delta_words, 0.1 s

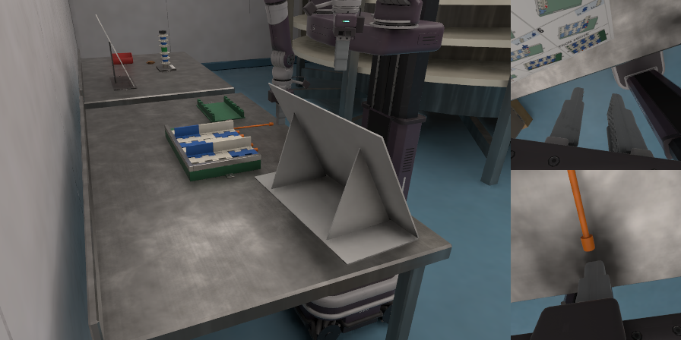R 91 481 1371, 0 100 1, -38 -1 92, 0. L 216 209 1032, 0 100 1, 13 -1 99, 30. Base. Camera 520, 0 44 90, 100 0 0

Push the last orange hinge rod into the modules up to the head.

R down 1 away 1 tipaway 0 L right 0 B500500500
